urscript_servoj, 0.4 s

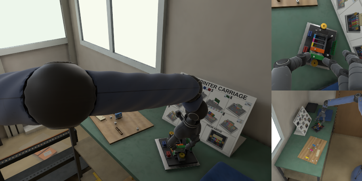R joints 69 145 -101 82 -52 33 132, -166 -1049 95, 33 -11 -94, -12 -99 7, 67, tips 0 -30 176, 15 90 178, -15 29 180. Torso joints 626. Base. Camera -692 -567 736, 79 -39 -47, -45 -89 -1
servoj([1.2044, 2.5394, -1.7667, 1.4237, -0.9003, 0.5770, 2.3051])
rq_move(143)
set_thumb([0.000, -0.030, 0.176])
set_index([0.015, 0.090, 0.178])
set_middle([-0.015, 0.029, 0.180])
set_torso([0.626])
set_base([0.000, 0.000, 0.0000])

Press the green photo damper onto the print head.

servoj([1.1667, 2.5175, -1.7641, 1.4447, -0.9136, 0.5137, 2.3241])
rq_move(168)
set_thumb([0.000, -0.017, 0.172])
set_middle([-0.015, 0.011, 0.175])
set_base([0.000, 0.000, -0.0001])
